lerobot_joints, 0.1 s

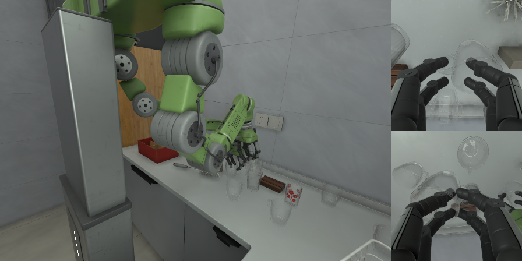R joints -10 -16 54 85 52 -151 -8, 483 -172 219, 18 -14 -97, 26 96 -9, 0, tips 18 -9 146, 18 6 145, -18 5 145, -18 -9 145. L joints -25 27 32 24 19 -86 -38, 625 -29 77, 21 0 -98, -1 100 0, 26, tips 18 21 146, 18 -21 147, -18 -21 147, -18 21 147. Torso joints 775. Base. Camera -225 -524 554, 68 68 -27, 71 -70 4
{"right_j1.pos": -9.6, "right_j2.pos": -16.1, "right_j3.pos": 53.9, "right_j4.pos": 85.3, "right_j5.pos": 52.0, "right_j6.pos": -150.6, "right_j7.pos": -8.5, "right_grip.pos": 0, "right_thumb_x.pos": 18.0, "right_thumb_y.pos": -8.7, "right_thumb_z.pos": 145.6, "right_index_x.pos": 18.4, "right_index_y.pos": 6.0, "right_index_z.pos": 145.2, "right_middle_x.pos": -18.4, "right_middle_y.pos": 5.1, "right_middle_z.pos": 145.4, "right_ring_x.pos": -18.4, "right_ring_y.pos": -9.4, "right_ring_z.pos": 145.4, "left_j1.pos": -24.8, "left_j2.pos": 27.5, "left_j3.pos": 31.8, "left_j4.pos": 23.9, "left_j5.pos": 19.4, "left_j6.pos": -85.8, "left_j7.pos": -38.4, "left_grip.pos": 20, "left_thumb_x.pos": 18.4, "left_thumb_y.pos": 21.1, "left_thumb_z.pos": 146.5, "left_index_x.pos": 18.4, "left_index_y.pos": -20.7, "left_index_z.pos": 146.9, "left_middle_x.pos": -18.4, "left_middle_y.pos": -20.9, "left_middle_z.pos": 146.9, "left_ring_x.pos": -18.4, "left_ring_y.pos": 20.5, "left_ring_z.pos": 147.0, "t1.pos": 774.9, "forward.pos": 0.0, "left.pos": 0.0, "turn_left.pos": 0.0}

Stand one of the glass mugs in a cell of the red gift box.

{"right_j1.pos": -9.7, "right_j2.pos": -16.2, "right_j3.pos": 54.1, "right_j4.pos": 85.3, "right_j5.pos": 52.1, "right_j6.pos": -150.8, "right_j7.pos": -8.3, "right_grip.pos": 0, "right_thumb_x.pos": 19.6, "right_thumb_y.pos": 17.2, "right_thumb_z.pos": 128.7, "right_index_x.pos": 16.4, "right_index_y.pos": -26.0, "right_index_z.pos": 124.2, "right_middle_x.pos": -19.4, "right_middle_y.pos": -27.9, "right_middle_z.pos": 122.4, "right_ring_x.pos": -19.4, "right_ring_y.pos": 25.6, "right_ring_z.pos": 121.9, "left_j1.pos": -24.9, "left_j2.pos": 27.0, "left_j3.pos": 32.2, "left_j4.pos": 24.2, "left_j5.pos": 19.4, "left_j6.pos": -85.9, "left_j7.pos": -38.3, "left_grip.pos": 19, "left_thumb_x.pos": 18.4, "left_thumb_y.pos": 20.5, "left_thumb_z.pos": 147.2, "left_index_x.pos": 18.4, "left_index_y.pos": -18.7, "left_index_z.pos": 146.9, "left_middle_x.pos": -18.4, "left_middle_y.pos": -18.9, "left_middle_z.pos": 146.9, "left_ring_x.pos": -18.4, "left_ring_y.pos": 18.6, "left_ring_z.pos": 147.0, "t1.pos": 775.0, "forward.pos": 0.0, "left.pos": 0.2, "turn_left.pos": 0.0}
